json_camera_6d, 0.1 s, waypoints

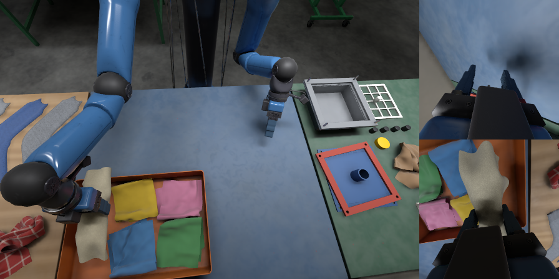R -318 193 516, -5 52 85, -100 4 -8, 56. L 234 -38 729, -4 84 53, 32 -49 81, 60. Base. Camera 704, 6 -39 -92
{"right": {"position": [-0.318, 0.193, 0.516], "rotation": [0.077, 0.852, -0.518, -0.996, 0.041, -0.081], "gripper": 0.056}, "left": {"position": [0.234, -0.038, 0.729], "rotation": [-0.946, -0.208, 0.250, 0.322, -0.493, 0.808], "gripper": 0.060}, "base": [0.000, 0.000, 0.000]}

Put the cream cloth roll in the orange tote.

{"right": {"position": [-0.318, 0.196, 0.517], "rotation": [0.077, 0.852, -0.518, -0.996, 0.041, -0.081], "gripper": 0.055}, "left": {"position": [0.233, -0.038, 0.730], "rotation": [-0.942, -0.216, 0.255, 0.330, -0.487, 0.808], "gripper": 0.060}, "base": [0.000, 0.000, 0.000]}
